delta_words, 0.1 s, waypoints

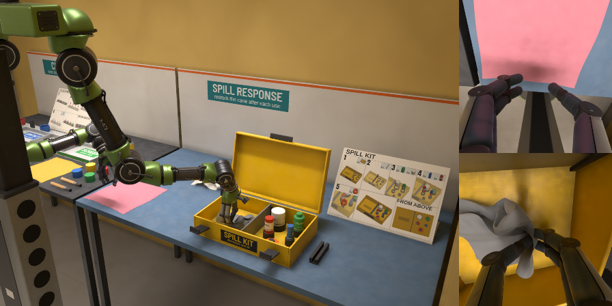R -12 870 1411, -9 99 -14, -54 -16 -83, 0, tips 0 -11 144, 12 3 146, -12 3 146. L -554 809 1665, 0 100 0, 84 0 -54, 40, tips 0 29 145, 12 -28 146, -12 -28 147. Base. Camera 1736, 0 38 93, 100 1 0

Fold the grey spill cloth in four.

R left 10 down 13 near 15 tipnear 2 tipleft 1 open 1t500520490i500486493m500484492 L left 1 down 1 tipright 1 close 1t500501500i500499500m500499500 B500500500
